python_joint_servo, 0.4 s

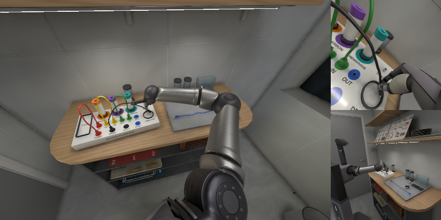R joints 115 71 64 106 -115 -64 73, 541 -296 949, 6 12 -99, 88 -48 -1, 0, tips 13 34 105, 13 47 107, 5 37 54, -8 34 49. Torso joints 734. Base. Head -43 45. Camera 110 -57 1410, 52 -48 -70, -68 -74 0
arm.servo_j([2.003, 1.238, 1.113, 1.853, -2.014, -1.118, 1.280])
arm.gripper.move(0.000)
arm.move_thumb(0.013, 0.034, 0.105)
arm.move_index(0.013, 0.047, 0.107)
arm.move_middle(0.005, 0.037, 0.054)
arm.move_ring(-0.008, 0.034, 0.049)
torso.move(0.734)
base.move(0.000, 0.000, 0.000)
head.move(-0.742, 0.780)

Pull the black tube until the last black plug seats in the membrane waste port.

arm.servo_j([2.054, 1.332, 1.164, 1.996, -1.933, -1.037, 1.368])
arm.move_thumb(0.020, 0.079, 0.072)
arm.move_index(0.024, 0.001, 0.070)
arm.move_middle(0.005, 0.038, 0.052)
arm.move_ring(-0.008, 0.035, 0.048)
